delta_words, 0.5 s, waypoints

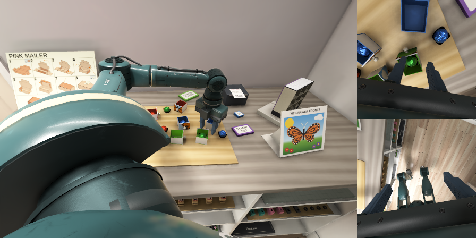R 370 154 32, 0 100 0, 55 0 -84, 110. L 119 433 452, 0 100 0, 73 0 -69, 43. Base. Head 57 40. Camera 505, 0 65 76, 100 0 0

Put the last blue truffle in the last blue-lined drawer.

R right 0 L right 20 up 1 away 4 cw 33 B500500500 E500500
